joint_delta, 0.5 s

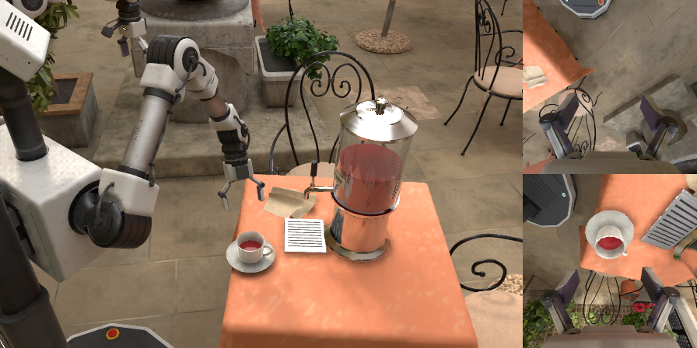R joints 138 -12 113 -15 -40 140, 464 -264 177, -19 -34 -92, 87 -50 0, 96. L joints 156 0 82 0 -74 0, 563 249 444, 0 0 -100, 0 100 0, 96. Torso joints 630. Camera -323 -917 1082, 63 48 -61, 61 -80 1

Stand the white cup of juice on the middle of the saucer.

R506505500510501487500 L500500500500501500500
